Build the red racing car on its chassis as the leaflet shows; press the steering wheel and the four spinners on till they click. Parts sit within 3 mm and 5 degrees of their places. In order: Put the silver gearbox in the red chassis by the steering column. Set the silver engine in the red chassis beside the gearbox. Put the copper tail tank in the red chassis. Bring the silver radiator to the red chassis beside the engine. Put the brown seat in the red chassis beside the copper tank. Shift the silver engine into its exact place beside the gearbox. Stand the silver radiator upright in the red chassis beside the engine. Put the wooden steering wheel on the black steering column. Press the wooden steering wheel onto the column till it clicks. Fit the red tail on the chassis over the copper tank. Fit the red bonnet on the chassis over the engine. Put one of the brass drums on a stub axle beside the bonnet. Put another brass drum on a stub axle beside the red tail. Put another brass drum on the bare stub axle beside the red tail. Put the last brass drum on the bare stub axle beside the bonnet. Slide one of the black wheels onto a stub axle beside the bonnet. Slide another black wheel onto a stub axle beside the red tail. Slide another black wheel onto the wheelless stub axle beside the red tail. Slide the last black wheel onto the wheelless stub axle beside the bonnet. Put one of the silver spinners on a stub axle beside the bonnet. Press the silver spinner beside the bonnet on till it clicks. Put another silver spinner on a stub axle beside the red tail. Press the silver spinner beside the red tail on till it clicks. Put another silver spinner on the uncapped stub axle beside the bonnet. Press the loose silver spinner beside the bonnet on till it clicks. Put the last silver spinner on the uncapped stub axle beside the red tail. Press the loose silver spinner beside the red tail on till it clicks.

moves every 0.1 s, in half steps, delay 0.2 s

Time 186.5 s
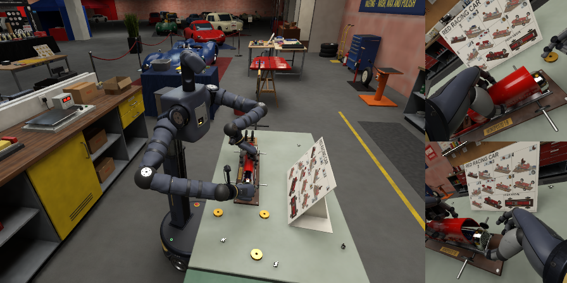C529 R537691477515557581598498483046t515505624i515588625m506543574r490540566l479539559e429646442 L544686516500600491402501518032t515486624i515423625m506455563r490457556l478458551e568637589

L499516498506500498500
L499516498506500500500
L499518498506500500500
L499518498
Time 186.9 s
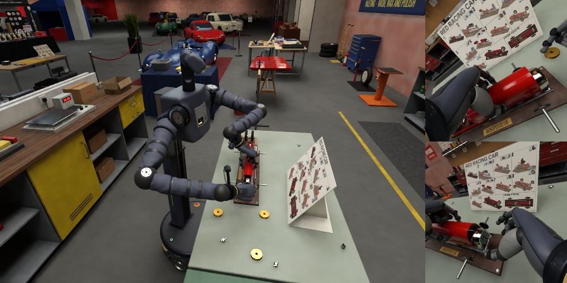C529 R537691477515557581598499483046t515505624i515588625m506543574r490540566l479539559e429646442 L544690515501600496402502518032t515486624i515423625m506455563r490457556l478458551e567638587

L499514498502500499500
L499510498
L500508500
L500508500
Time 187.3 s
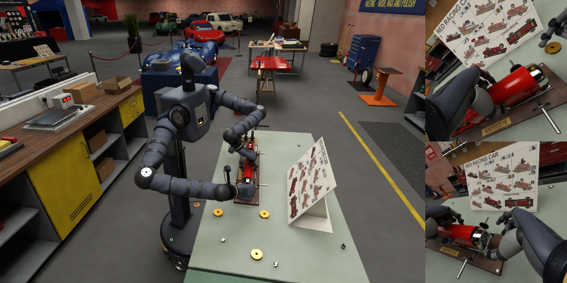C529 R537691477515557581598499483046t515505624i515588625m506543574r490540566l479539559e429646442 L544693515501600499402501518032t515486624i515423625m506455563r490457556l478458551e566640586

L500506500
hold
hold
Lt501486498i501514498
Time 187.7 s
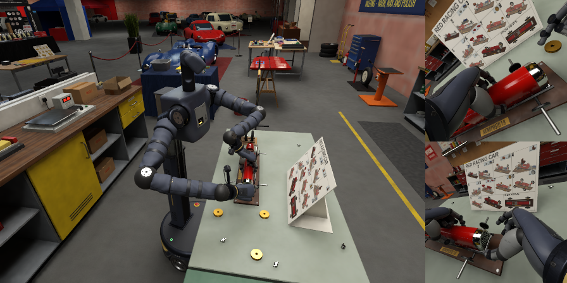C529 R537691477515557581598499483046t515505624i515588625m506543574r490540566l479539559e429646442 L544695515501600499402502518032t515486624i515423625m506455563r490457556l478458551e565641585

Lt500495500i500505500
Lt500501500i500499500
Lt500502500i500498500
Lt500503500i500497500
Lt500504500i500496500
Lt500506500i500494500m500501505r500502504l501502503
Lt500504500m500502507r500501503l500501503
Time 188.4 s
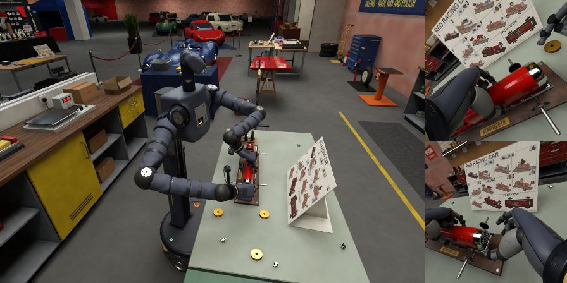C529 R537691477515557581598499483046t515505624i515588625m506543574r490540566l479539559e429646442 L544695515501600499402502518036t515488624i515420626m506455563r490457556l478458551e565641585

Lt500502500m500501508r500502507l500501504
Lm500500506r500500504l500501502
Lm500500505r500500504l501503504
L501490502r500500502l501501504e501488497
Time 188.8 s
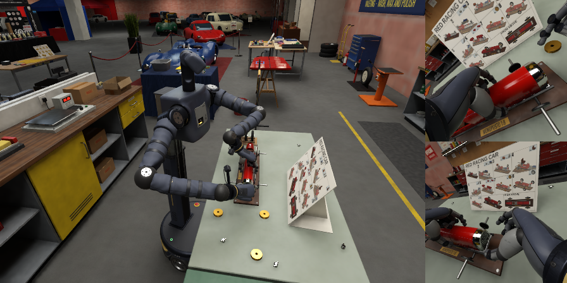C529 R537691477515557581598499483046t515505624i515588625m506543574r490540566l479539559e429646442 L544695515501600499402502518043t515493624i515414626m506457569r490458560l478459554e565641585

L501478502t500499500r500500502
L498470501r500500502l500500502
L498462501r500500502l500500501e507464495
L500446500r500501501e510434492
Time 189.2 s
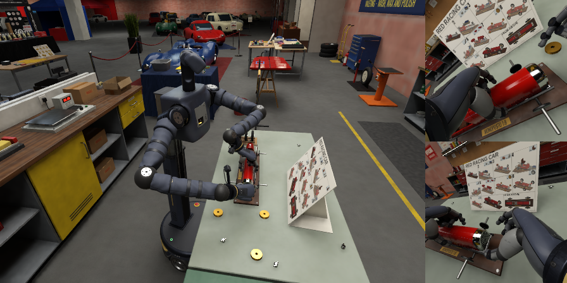C529 R537691477515557581598498483046t515505624i515588625m506543574r490540566l479539559e429646442 L544693515501600499402502518043t515493624i515414626m506457574r490459564l479461558e566639585

L498438501r500501501e507422491
L498458501e502448493
Le502478499
hold
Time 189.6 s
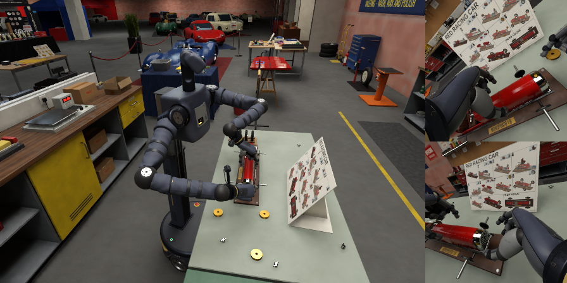C529 R537691477515557581598499483046t515505624i515588625m506543574r490540566l479539559e429646442 L544682515502600499402502518042t515493624i515414626m506457574r490460566l479461559e567627584

hold
R501502474488500502500t500504500i500497500
R502504446474500505500t500505500i501496500
R505502430464500507500t500503500i500498500
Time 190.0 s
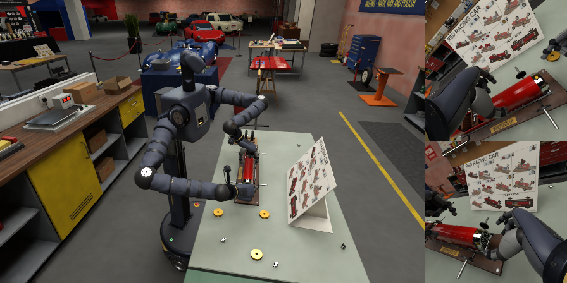C529 R537691477515557581598499483046t515505624i515588625m506543574r490540566l479539559e429646442 L544680515501600499402502518042t515493624i515414626m506457574r490460566l479461559e568624584

R505504424454500508500t500505500i500495500e509466488
R505504424450500509500t500501500i500499500
R505504426448500510500t500499500
R505506432446500511500t500498500i500502500
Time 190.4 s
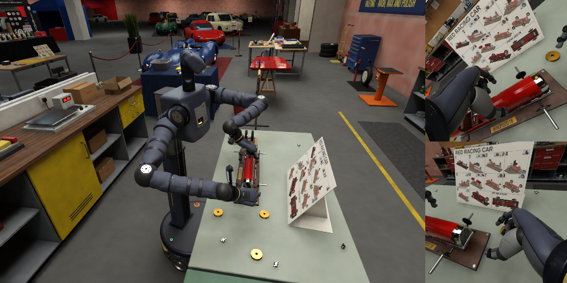C529 R538693462512577563599499483040t515509624i515585625m506543574r490540566l479539559e431641440 L544680515501600499402502518042t515493624i515414626m506457574r490460566l479461559e567624584

R506506434446502509500
R505506437448502508500
R504508435446500511500
R504512433446500511500
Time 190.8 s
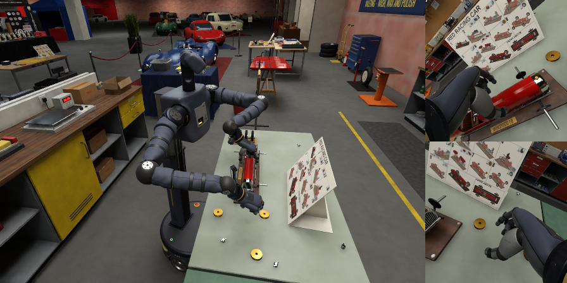C529 R539695445506596528599499483040t515509624i515584625m506543574r490540566l479539559e434637439 L544680515501600499402502518042t515493624i515414626m506457574r490460566l479461559e567624584

R505514430446500511500
R506520428448500510500
R503526427452500509500
R501536438462500507500
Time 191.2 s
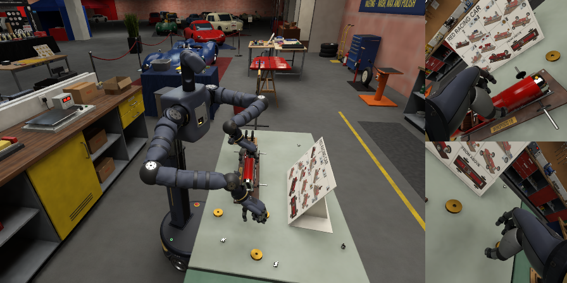C529 R540697428498599488599500483040t515509624i515585625m506543574r490540566l479539559e437638439 L544680515501600499402502518042t515493624i515414626m506457574r490460566l479461559e567624584

R498540454472500506500
R498528477
R498510494496500499500
R500500500
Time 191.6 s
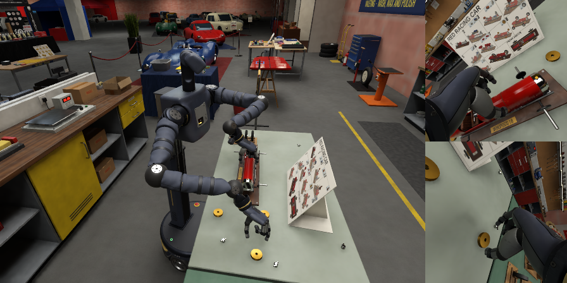C529 R540704413492592460598500482040t515509624i515585625m506543574r490540566l479539559e442642439 L544680515501600499402502518042t515493624i515414626m506457574r490460566l479461559e567624584

hold
R500504500
R499522492
R498540482498500501500
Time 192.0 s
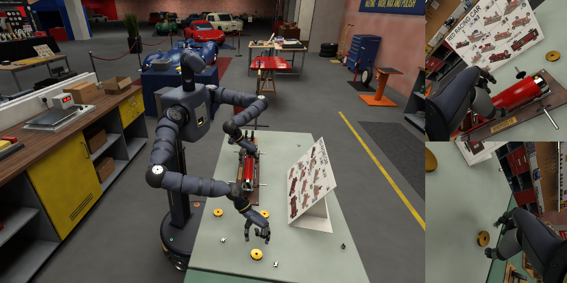C529 R540705412493591459598500482040t515509624i515585625m506543574r490540566l479539559e442643440 L544680515501600499402502518042t515493624i515414626m506457574r490460566l479461559e567624584

R497546480
R497542480e510508503
R496532484
R499522490
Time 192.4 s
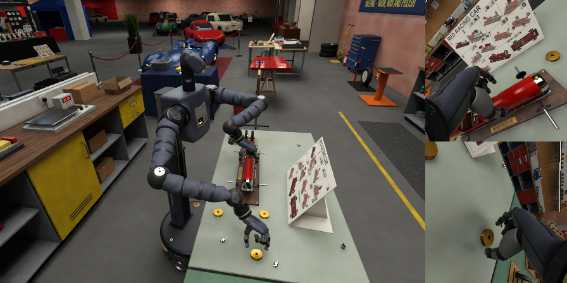C529 R540713409492590458598500482040t515509624i515585625m506543574r490540566l479539559e443646440 L544680515501600499402502518042t515493624i515414626m506457574r490460566l479461559e567624584

R499512496
hold
hold
Rt500505500i500495500
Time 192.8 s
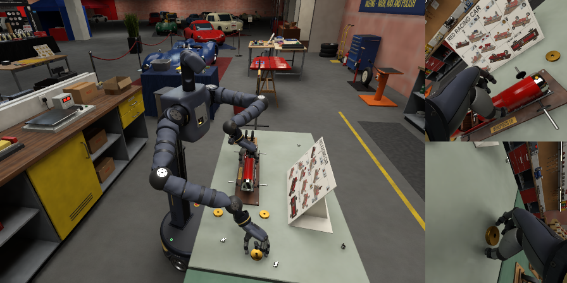C529 R539718407492590458598500482040t515508624i515585625m506543574r490540566l479539559e444647441 L544680515501600499402502518042t515493624i515414626m506457574r490460566l479461559e567624584

hold
Rt500505500i500495500
R500500500t500504500i500495500
Rt500504500i500495500
Ri500495500
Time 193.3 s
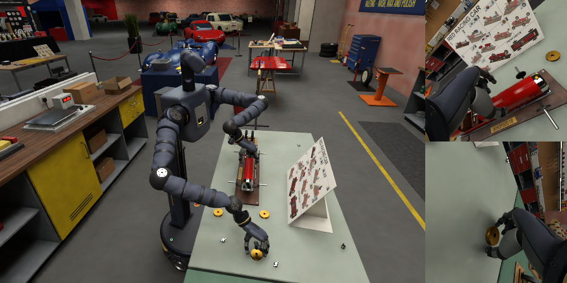C529 R539718407492590458598500482034t515513624i515580625m506543574r490540566l479539559e444647441 L544680515501600499402502518042t515493624i515414626m506457574r490460566l479461559e567624584

Rt500504500i500495500
Rt500504500i500494500
Rt500504500i500494500
Rt501503500i501496500
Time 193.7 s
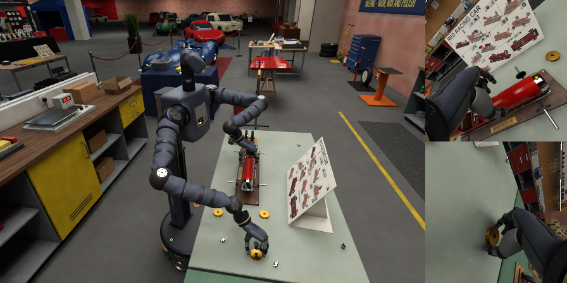C529 R539718407492590458598500482028t515516624i515575626m506543574r490540566l479539559e444647441 L544680515501600499402502518042t515493624i515414626m506457574r490460566l479461559e567624584

Rt501508499i501491498m500500498r500500498l500500499
Rt502514498i502486497m500500497r500500497l500500497
Rt501515497i501486496m500500497l501500497
Rt501517497i502485497m500500497r500500497
Rt501516497m500500497r500500497l501501498
Ri502485497m500500497l500500498
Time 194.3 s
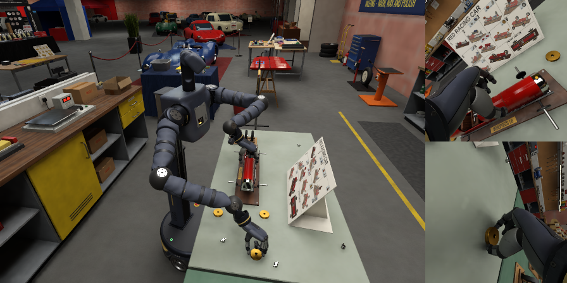C529 R539718407493590458598500482025t515518624i515572625m506543572r490540563l479539557e444647441 L544680515501600499402502518042t515493624i515414626m506457574r490460566l479461559e567624584

Rm500500497r500500497l500500498
R500492500m500500497l500500498
R500472500501498502500m500500497r500501497l500501498
R498452507500488506500t501513498i501487497m500500497l500501498
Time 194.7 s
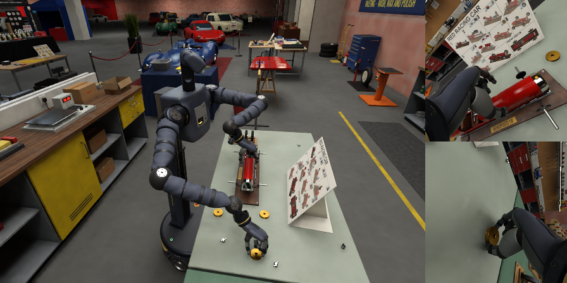C529 R539718407493590458598500482025t515518624i515572625m506543568r490540560l479540555e444647441 L544680515501600499402502518042t515493624i515414626m506457574r490460566l479461559e567624584

R495442521498474513500t501509499i501491498m500500497r500501498l500501498
R488444538496464518500t500507499i500493499m500501498r500501499l500501499
R484452555494456524500t501509499i501491499r499502499
R479466565490452525500t501511498i501489498
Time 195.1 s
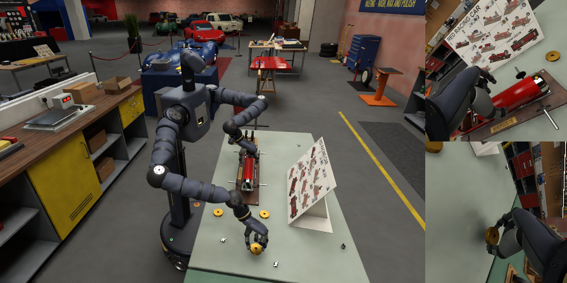C529 R539709408492590457600505492025t515518624i515572625m506544564r490541557l478541552e442642439 L544680515501600499402502518042t515493624i515414626m506457574r490460566l479461559e567624584

R478478569490452525500t501512498i502487497
R479488567487452524500t501514498i502486497r500501499l500500499
R479494565485450522500t501515498i502485497
R479496565482450521500t501516497
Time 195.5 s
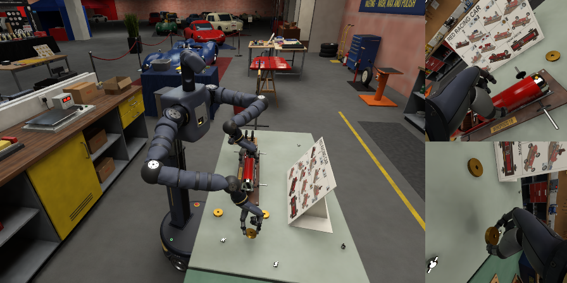C529 R534701422493585448594523526026t515518624i515572625m506544563r490543557l478542552e438636438 L544680515501600499402502518042t515493624i515414626m506457574r490460566l479461559e567624584

R478498563481452519500
R479498559480452516500
R478500557478452514500t500513498i501487497
R478502557475452513500t500508499i500491498m500501499
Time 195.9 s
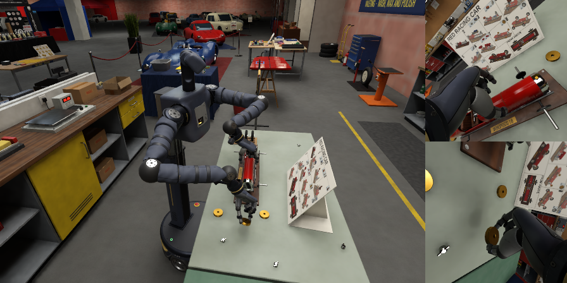C529 R530699435503576435573542553025t515518624i515572626m506544563r490543556l478542551e437635438 L544680515501600499402502518042t515493624i515414626m506457574r490460566l479461559e567624584

R480502556476452511500t500507499i500492498m500501500r500500501l501500501
R479504554476452509500i501492499m500500501
R482504551474452505500m500499502r500499501
R485504548473452501500r500499501l500500501
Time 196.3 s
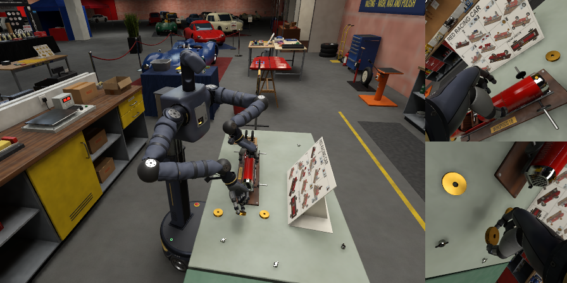C529 R526699447522565427545559566026t515518624i515573625m506545563r490543556l478542551e435635438 L544680515501600499402502518042t515493624i515414626m506457574r490460566l479461559e567624584

R490506542474452499500
R495508538474452499500
R496510536475450496500
R496510536476450492500
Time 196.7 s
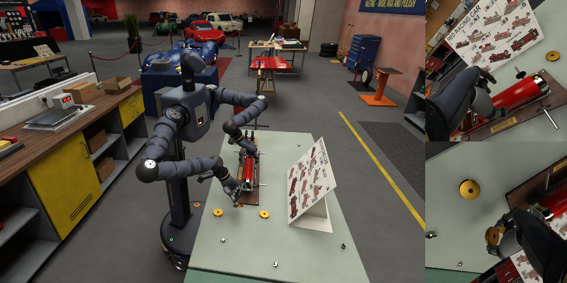C529 R524700458549550428520574565026t515518624i515573626m506544564r490542557l478541552e433635439 L544680515501600499402502518042t515493624i515414626m506457574r490460566l479461559e567624584

R491512535475452490500i501491498
R484512540476452487500i501492498
R477512542478452485500m500500501
R472512546481450481500
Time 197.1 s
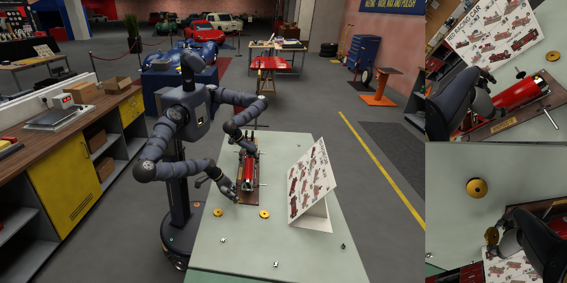C529 R524702467576534444501585553026t515518624i515573626m506544564r490542558l478541552e429636439 L544680515501600499402502518042t515493624i515414626m506457574r490460566l479461559e567624584

R465512551482450481500
R456508560482452481500t501509499i501491499
R448502574484452478500t501511499i501489499m500500499r500501499
R445500584487450477500t501512498i501488498m500501498l500500499
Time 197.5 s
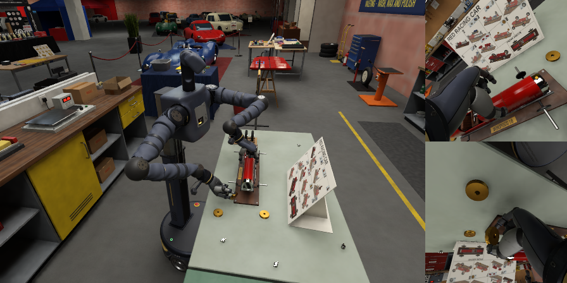C529 R518704478595515473496592538026t515518624i515573625m506544565r490542558l478541552e421634441 L544680515501600499402502518042t515493624i515414626m506457574r490460566l479461559e567624584

R446502587489452476500t500507499i500492499
R469506573492458477500t501508499i501490498
R512506545494468483500t500507499i501492498l501500500e518524498
R530504519496480489500m500499501e524520496
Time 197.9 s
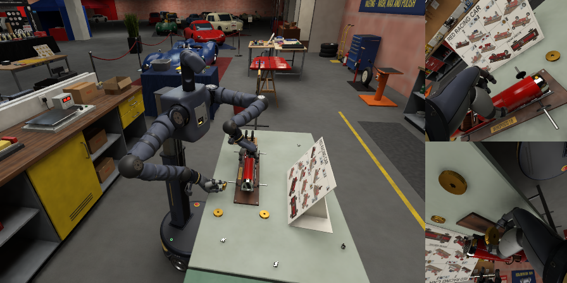C529 R506704497600498508500596527026t515518624i515573626m506545564r490543557l478542552e416633443 L544680515501600499402502518042t515493624i515414626m506457574r490460566l479461559e567624584

Rt500508499l501500501
R504500499i501492499r500499501
hold
hold
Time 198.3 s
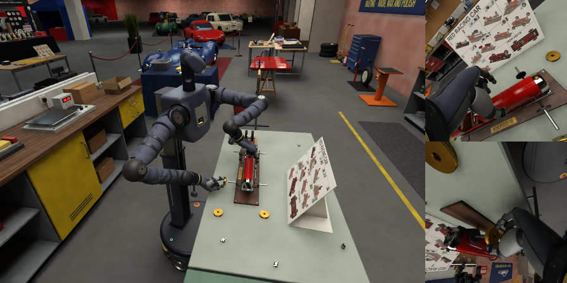C529 R509705504596489524505597525026t515518624i515573625m506544564r490543557l478541552e419637442 L544680515501600499402501518042t515493624i515414626m506457574r490460566l479461559e567624584

Rt501507499m500500501
hold
R503498501
R503498501
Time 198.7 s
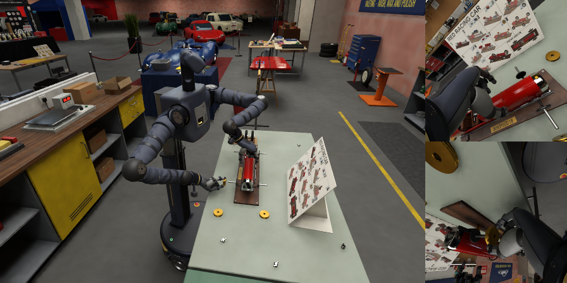C529 R509704503596489524505597525026t514518624i515573625m506544565r490542558l479541552e419636442 L544680515501600499402502518042t515493624i515414626m506457574r490460566l479461559e567624584

hold
hold
R508500497500496500500
R516498496500494500500
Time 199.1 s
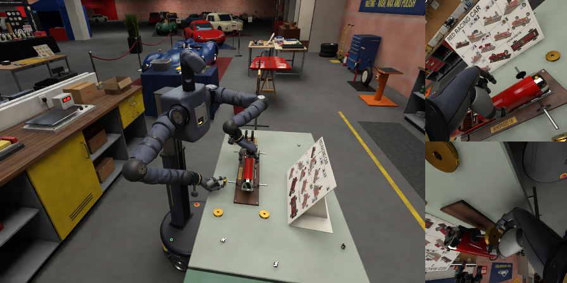C529 R509704504596489524505597525026t515518624i515573625m506544565r490542558l479541552e419637442 L544680515501600499402502518042t515493624i515414626m506457574r490460566l479461559e567624584

R516498496
R512500498
R512500498
R514500497
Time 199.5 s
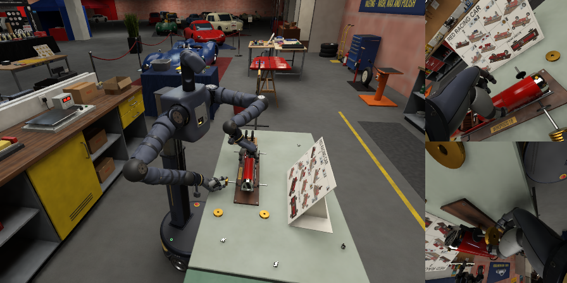C529 R512704503596489527504597525026t515518624i515573625m506544565r490542558l479541552e420637442 L544680515501600499402502518042t515493624i515414626m506457574r490460566l479461559e567624584

R520500497
R528498496
R532498495
R530500496
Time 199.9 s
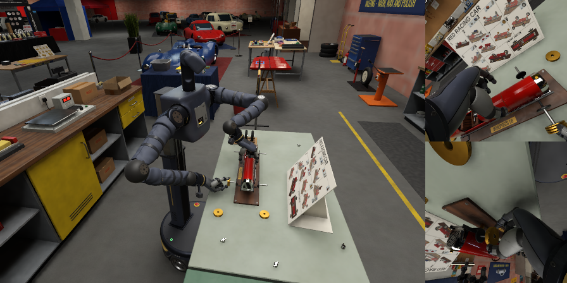C529 R515704502596489527504597525026t515518624i515573625m506544565r490542558l479541552e422638442 L544680515501600499402502518042t515493624i515414626m506457574r490460566l479461559e567624584

R524500496
R516500498
R508500499
hold
